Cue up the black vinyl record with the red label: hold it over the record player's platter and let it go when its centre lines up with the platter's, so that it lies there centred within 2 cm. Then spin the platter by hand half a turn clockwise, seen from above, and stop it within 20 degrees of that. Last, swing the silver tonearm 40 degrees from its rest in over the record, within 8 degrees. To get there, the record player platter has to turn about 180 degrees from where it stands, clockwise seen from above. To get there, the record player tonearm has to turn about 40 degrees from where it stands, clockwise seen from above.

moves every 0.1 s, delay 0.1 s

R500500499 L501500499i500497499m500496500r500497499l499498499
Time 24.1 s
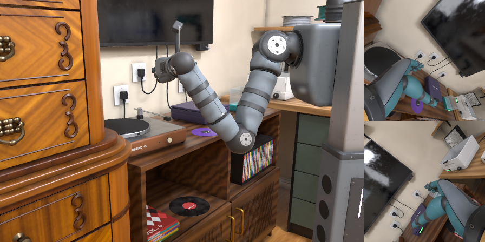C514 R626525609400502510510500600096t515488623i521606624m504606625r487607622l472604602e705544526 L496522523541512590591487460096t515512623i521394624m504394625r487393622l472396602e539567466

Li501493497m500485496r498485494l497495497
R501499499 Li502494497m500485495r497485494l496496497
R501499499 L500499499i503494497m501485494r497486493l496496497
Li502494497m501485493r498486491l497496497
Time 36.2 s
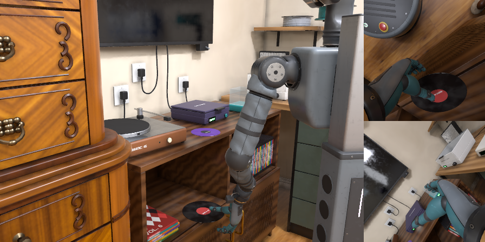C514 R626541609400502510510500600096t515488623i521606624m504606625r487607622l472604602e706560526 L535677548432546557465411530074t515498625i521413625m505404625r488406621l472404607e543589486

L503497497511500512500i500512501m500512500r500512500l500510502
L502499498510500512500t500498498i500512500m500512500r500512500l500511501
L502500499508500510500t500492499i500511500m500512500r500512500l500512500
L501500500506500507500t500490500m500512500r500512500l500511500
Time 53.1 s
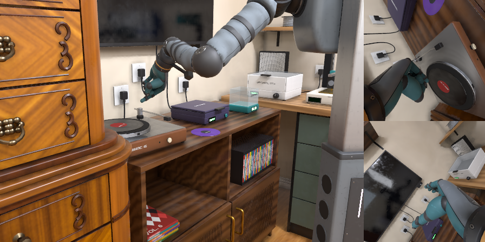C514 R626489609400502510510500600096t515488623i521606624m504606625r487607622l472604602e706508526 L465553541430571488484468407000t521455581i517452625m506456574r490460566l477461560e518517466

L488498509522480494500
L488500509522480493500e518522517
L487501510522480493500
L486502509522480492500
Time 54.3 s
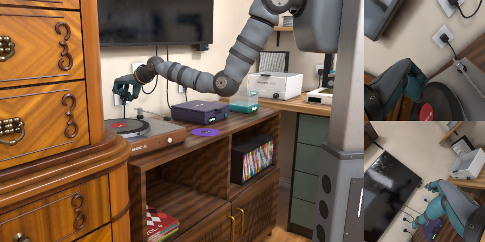C514 R626489609400502510510500600096t515488623i521606624m504606625r487607622l472604602e706508525 L445560556468593517572536441000t521455581i517452625m506456574r490460566l477461560e533533497

L493502502506492497500
L497500500503496499500
hold
L501499499
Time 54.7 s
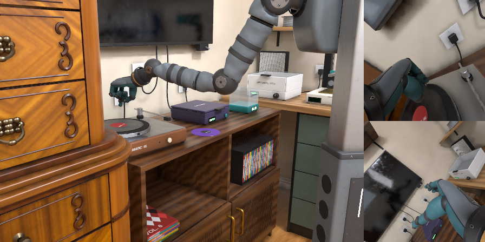C514 R626489609400502510510500600096t515488623i521606624m504606625r487607622l472604602e706508525 L443561557469593520578537449000t521455581i517452625m506456574r490460566l477461560e533532500

hold
L501500500
L501505499
L502511499
L502519499
L501523499
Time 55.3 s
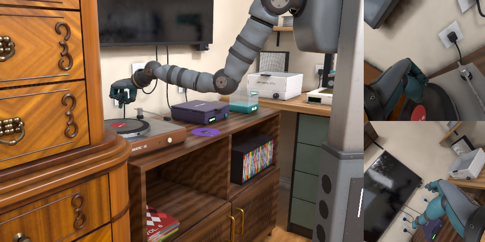C514 R626489609400502510510500600096t515488623i521606624m504606625r487607622l472604602e706508525 L443564557469593520578537449000t521455581i517452625m506456574r490460566l477461560e533532500

L501521499
L502516499
L506509499500501500500
L513504498500502499500
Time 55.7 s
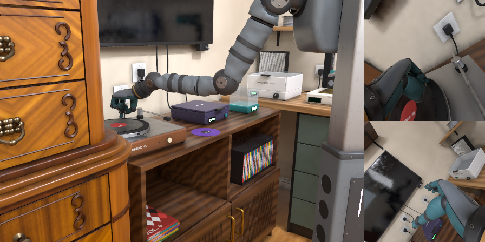C514 R626489609400502510510500600096t515488623i521606624m504606625r487607622l472604602e706508525 L444573557469593520577537448000t521455581i517452625m506456574r490460566l477461560e534533500

L522503496499502498500
L528503494498502498500i500502499
L530503490498501497500
L530503485498501496500
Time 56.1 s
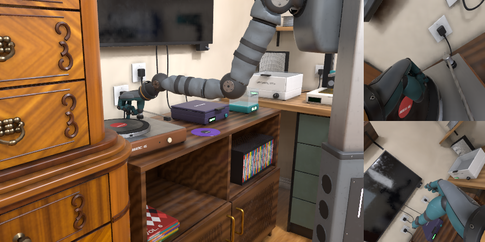C514 R626489609400502510510500600096t515488623i521606624m504606625r487607622l472604602e706508525 L454573555471594520576535446000t521455581i517451625m506456574r490460566l477461560e542537496

L528503481497500496500i500500501
L525503477497499497500e525506489
L521503473498497497500i500501500
L517503470498496497500i501504499
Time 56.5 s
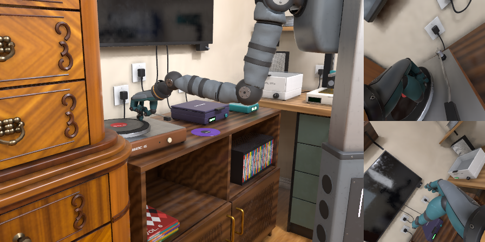C514 R626489609400502510510500600096t515488623i521606624m504606625r487607622l472604602e705508526 L465573547474595517578531446000t521455581i517451625m506456574r490460566l477461560e553539489

L513503468499494498500
L509503467499493498500
L504503466499492498500i500501500
L499503465499492499500e508499485
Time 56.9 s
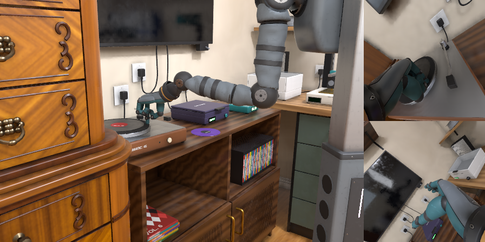C514 R626489609400502510510500600096t515488623i521606624m504606625r487607622l472604602e705508526 L470572534475596514583529453000t521456581i518453624m506456574r490460566l477461560e560540483

L494503466499491499500i499500500e501498482
L489503467500490499500
L483503470500491499500i499499500
L479503473499491499500
